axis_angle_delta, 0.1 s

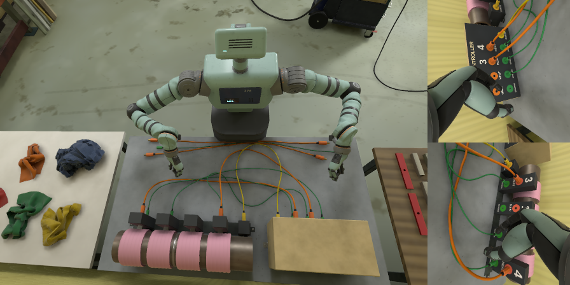R 413 -307 1025, 20 -46 -87, 71 68 -19, 21, tips 13 16 104, 13 62 105, 5 37 62. L 411 435 1024, 41 46 -79, -73 68 2, 20, tips 13 -17 104, 13 -62 105, 5 -36 62. Base. Camera 768 2 2059, -44 -11 -89, -6 99 -9

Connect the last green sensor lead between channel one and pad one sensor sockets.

right position: -2.8 -4.5 -1.1; rotation: 0.00 -0.15 -0.99 10.1; gripper: 2.1; thumb: 0.0 0.0 0.0; index: 0.0 0.0 0.0; middle: 0.0 0.0 -0.1
left position: -2.7 2.5 -1.4; rotation: -0.22 -0.07 0.97 9.2; thumb: 0.0 0.0 0.0; index: 0.0 0.0 0.0; middle: 0.0 0.0 0.0
base: 0.0 0.0 0.0
